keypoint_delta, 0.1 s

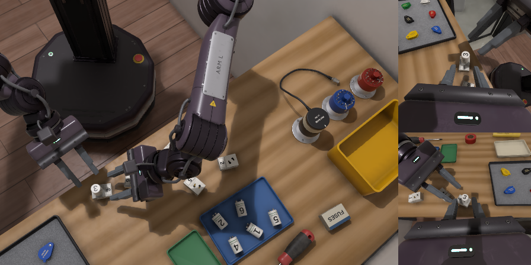R -185 798 180, 48 67 -56, -75 -1 -66, 33. L -123 832 165, -72 68 -14, -19 0 98, 43. Camera 883, 7 94 33, 100 -8 0

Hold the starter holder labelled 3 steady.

R484467520499499500499499500 L524466505
